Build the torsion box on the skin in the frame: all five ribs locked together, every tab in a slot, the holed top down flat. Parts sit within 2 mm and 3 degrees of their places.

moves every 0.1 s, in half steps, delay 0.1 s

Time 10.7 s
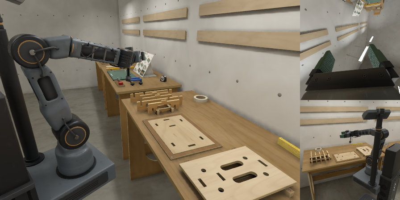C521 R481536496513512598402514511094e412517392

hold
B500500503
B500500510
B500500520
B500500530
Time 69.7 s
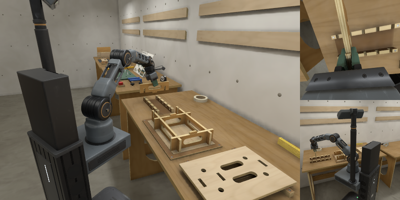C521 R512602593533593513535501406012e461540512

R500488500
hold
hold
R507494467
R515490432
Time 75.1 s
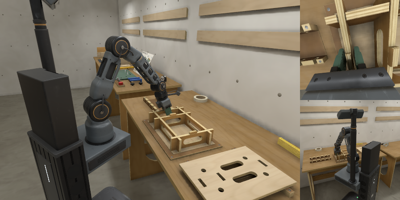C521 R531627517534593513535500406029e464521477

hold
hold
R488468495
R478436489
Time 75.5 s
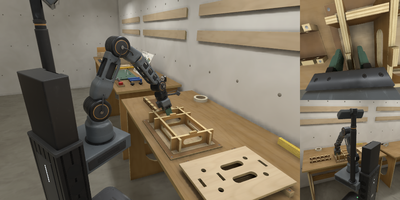C521 R531626517533593513535500406040e464521477

R475426484
R483434477500500500518
R500446454
R515458428
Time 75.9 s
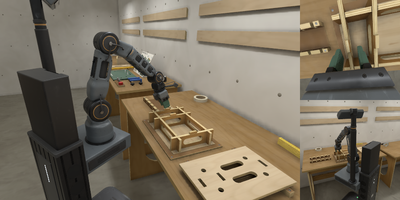C521 R526612514534593513535500406040e453517469

R529476411
R538488402
R543498399
R547502399
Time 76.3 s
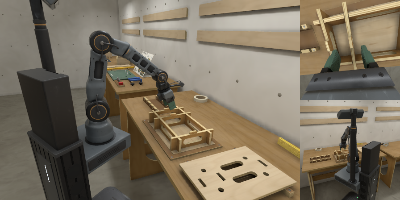C521 R533606493534593513536501407058e448515463

R550508400
R548512401
R548514401
R550516400
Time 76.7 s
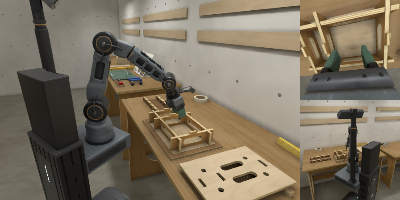C521 R542607474534593513536501407058e454516461

R550516400
R550516400499500498500
R551518401
R552518403
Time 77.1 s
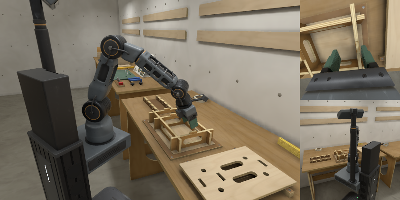C521 R553610452534593513536500407058e465520455

R549518402
R549516402
R551518401
R549518402
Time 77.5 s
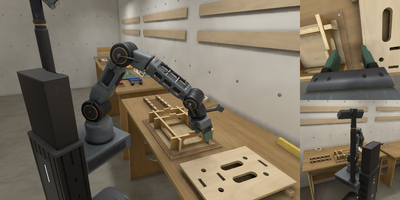C521 R565614427534593513536500407058e477526446

R549518402499502498500
R550518404
R549520410
R545522416
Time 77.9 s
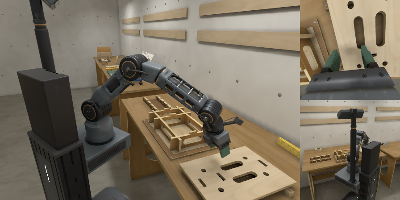C521 R575617409535593513535500406058e488538435

R537522434
R530520454
R517512477499500498500
R505504493
